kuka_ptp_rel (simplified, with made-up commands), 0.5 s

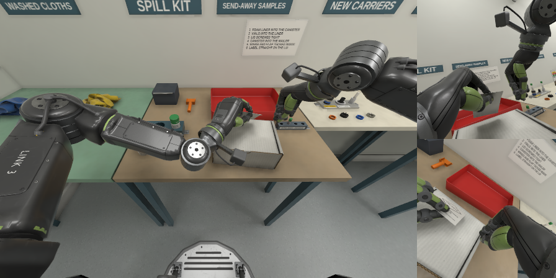R joints 106 62 -86 116 78 -77 57, 479 -232 968, -1 11 -99, 100 1 0, 0, tips 14 40 124, 22 49 125, 4 50 125, -12 51 122, -27 53 109. L joints 95 21 -106 122 160 67 -49, 464 -126 998, 55 -71 -44, -56 7 -82, 0, tips 17 -41 124, 17 -52 125, 6 -45 62, -10 -43 56, -22 -42 50. Torso joints 289. Base. Head 0 46. Camera 102 -2 1258, 69 0 -72, 0 -100 0

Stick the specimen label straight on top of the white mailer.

L: PTP_REL {A1 -2.62, A2 -1.11, A3 -1.00, A4 -1.13, A5 -3.47, A6 1.02, A7 0.61}
